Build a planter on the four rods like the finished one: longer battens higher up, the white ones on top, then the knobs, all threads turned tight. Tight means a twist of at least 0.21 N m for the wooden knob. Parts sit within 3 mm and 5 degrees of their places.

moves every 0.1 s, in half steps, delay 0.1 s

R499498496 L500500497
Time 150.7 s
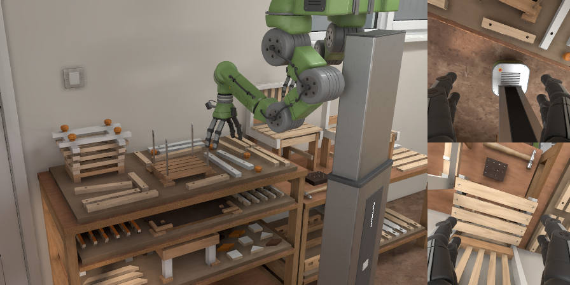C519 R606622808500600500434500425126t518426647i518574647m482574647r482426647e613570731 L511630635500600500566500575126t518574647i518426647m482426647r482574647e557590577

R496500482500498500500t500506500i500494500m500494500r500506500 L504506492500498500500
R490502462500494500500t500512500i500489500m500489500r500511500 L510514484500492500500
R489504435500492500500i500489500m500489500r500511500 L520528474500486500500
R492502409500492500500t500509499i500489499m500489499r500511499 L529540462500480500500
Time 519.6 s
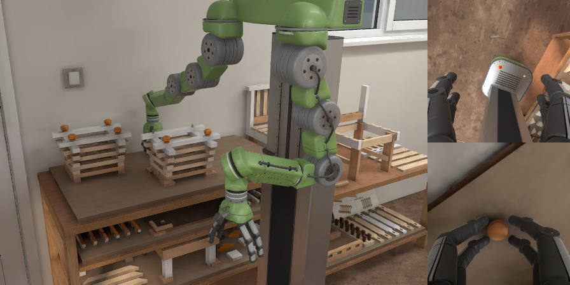C519 R428680742500600500600500500030t518477647i518523647m482523647r482477647e468587683 L516670517500600500423500564126t518574647i518426647m482426647r482574647e583623552

Rt500506500i500495500m500495500r500506500
Rt500506500i500495500m500495500r500506500
Rt500506500i500495500m500495500r500506500
Rt500506500i500495500m500495500r500506500
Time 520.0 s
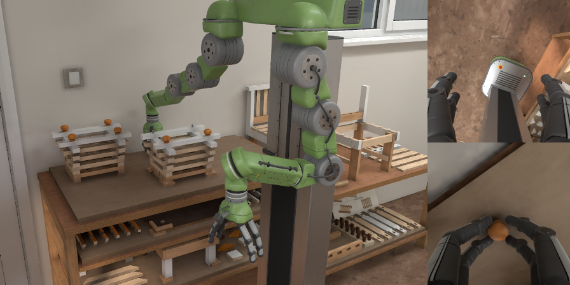C519 R428680742500600500600500500018t518484647i518518647m482518647r482483647e468587683 L516670517500600500423500564126t518574647i518426647m482426647r482574647e583623552

Rt500506500i500494500m500495500r500506500
Rt500503499i500497499m500497499r500504499
Rt500505497i500492496m500492496r500508496
Rt500507495i500488494m500487494r500513493
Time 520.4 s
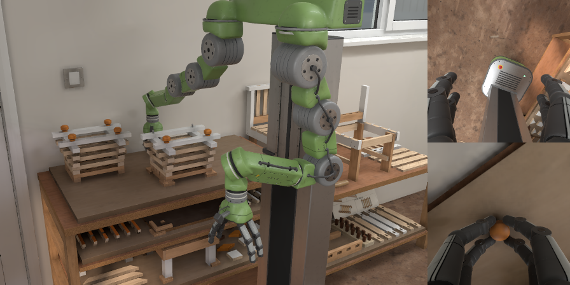C519 R428680742500600500600500500009t518489648i518514647m482515647r482487648e468587683 L516670517500600500423500564126t518574647i518426647m482426647r482574647e583623552

R500486498500498500500t500508496i500487495m500487495r500513494
R496464496500496500500t500508497e507516484
R488450491500490500500r500510496
R475452481500482500500
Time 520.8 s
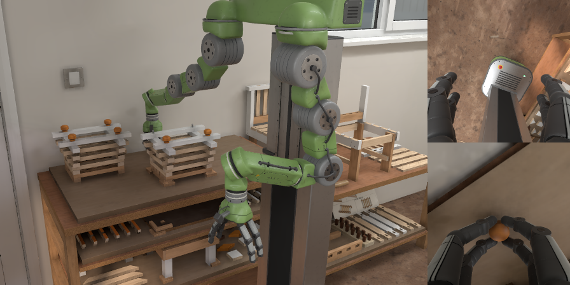C519 R428678742500600500600500501005t519490645i518511646m482512645r482490645e468589682 L516670517500600500423500564126t518574647i518426647m482426647r482574647e583623552

R461460476500472500500t499507497
R451472472500466500500
R455484474500468500500
R463490480500476500500
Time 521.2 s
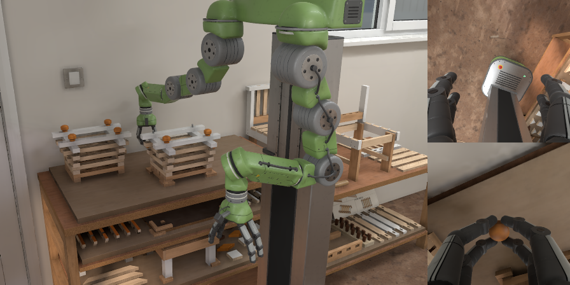C519 R420669738500600500598500520005t519491646i518511646m482512645r482490645e465588678 L516670517500600500423500564126t518574647i518426647m482426647r482574647e583623552

R477492487500484500500
hold
hold
hold
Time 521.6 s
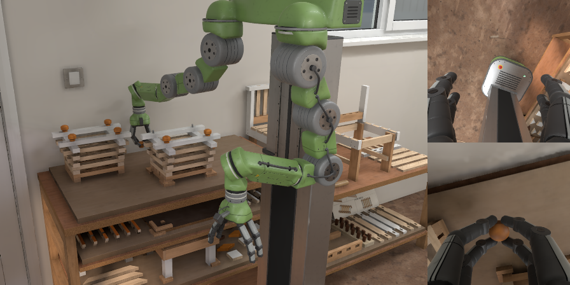C519 R414668735501600500595499533005t519491646i518511646m482512645r482490645e462586677 L516670517500600500423500564126t518574647i518426647m482426647r482574647e583623552

R502498498
hold
hold
R500498498
hold
